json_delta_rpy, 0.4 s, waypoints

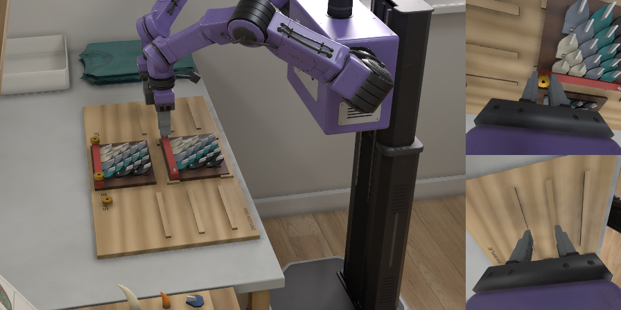R 481 -242 77, 0 0 -100, -100 1 0, 46. L 483 -92 62, 0 0 -100, 2 100 0, 23. Base. Camera 708 1709 1044, -19 -84 -51, -98 22 0

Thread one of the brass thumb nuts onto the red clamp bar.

{"right": {"position": {"x": -0.1, "y": 0.2, "z": -0.1}, "rotation": {"roll": -0.2, "pitch": 0.0, "yaw": 0.0}}, "left": {"position": {"x": 0.0, "y": 0.6, "z": -4.1}, "grip": 0.00}}
